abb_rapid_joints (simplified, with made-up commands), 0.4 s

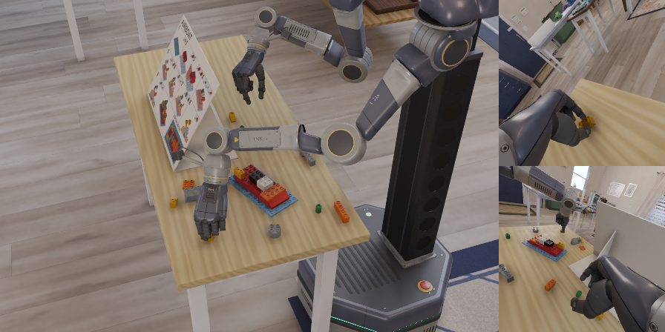R joints -27 -10 68 112 59 -97 -47, 337 -272 112, -1 38 -92, 89 42 17, 23, tips 15 20 124, 15 74 125, 6 44 74, -10 40 66, -21 39 59. L joints 0 51 -58 42 5 -81 99, 619 113 23, 0 0 -100, -55 -84 0, 5, tips 15 -32 125, 16 -59 126, 7 -44 74, -10 -40 66, -21 -39 59. Torso joints 568. Base. Camera 861 1092 1111, -26 -71 -66, -93 36 -2
T_ROB_R: MoveAbsJ [-26.6,-9.8,67.7,111.8,59.2,-96.7,-47.0], v10, fine, tool0;
T_ROB_R: g_MoveTo 23.4;
T_ROB_R: Set_thumb [15.1,20.3,124.1];
T_ROB_R: Set_index [14.8,73.7,125.0];
T_ROB_R: Set_middle [6.2,43.6,73.9];
T_ROB_R: Set_ring [-10.2,40.2,65.8];
T_ROB_R: Set_little [-21.0,38.5,59.4];
T_ROB_L: MoveAbsJ [0.3,50.9,-58.0,41.9,5.5,-81.4,98.6], v10, fine, tool0;
T_ROB_L: g_MoveTo 5.0;
T_ROB_L: Set_thumb [15.2,-31.7,124.7];
T_ROB_L: Set_index [15.8,-59.4,126.1];
T_ROB_L: Set_middle [6.5,-44.0,74.4];
T_ROB_L: Set_ring [-9.9,-40.2,65.9];
T_ROB_L: Set_little [-21.4,-39.0,59.4];
Set_torso [568.3];
Set_base [0.0,0.0,0.0];

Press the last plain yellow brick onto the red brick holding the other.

T_ROB_R: MoveAbsJ [-26.6,-9.8,67.7,111.9,59.2,-96.6,-47.1], v10, fine, tool0;
T_ROB_R: g_MoveTo 23.3;
T_ROB_R: Set_thumb [15.3,20.4,124.1];
T_ROB_R: Set_index [15.1,73.4,125.0];
T_ROB_R: Set_middle [6.0,43.9,73.5];
T_ROB_R: Set_ring [-10.2,40.1,65.4];
T_ROB_R: Set_little [-21.0,38.6,59.3];
T_ROB_L: MoveAbsJ [1.5,51.2,-57.7,45.0,5.4,-83.9,97.5], v40, fine, tool0;
T_ROB_L: g_MoveTo 0.0;
T_ROB_L: Set_thumb [17.2,-49.9,117.5];
T_ROB_L: Set_index [18.7,-41.6,118.4];
T_ROB_L: Set_middle [6.6,-44.1,69.8];
T_ROB_L: Set_ring [-9.9,-40.2,61.3];
T_ROB_L: Set_little [-20.4,-40.0,55.2];
Set_base [-0.1,-0.2,0.0];
